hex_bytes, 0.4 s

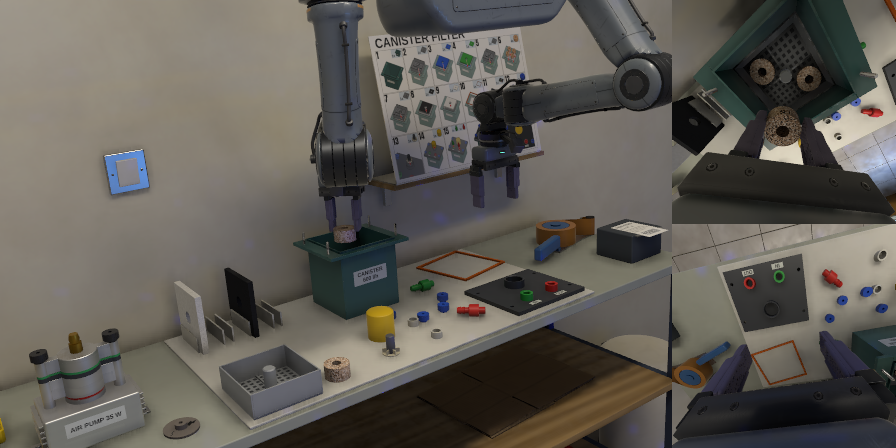R 330 413 1570, 0 100 0, -86 0 -52, 94. L -20 437 1534, 0 100 0, 96 0 -27, 47. Base. Camera 651, -3 27 96, 100 9 0

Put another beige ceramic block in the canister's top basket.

80080080080080080000084D7DB8277F281179398E800800800
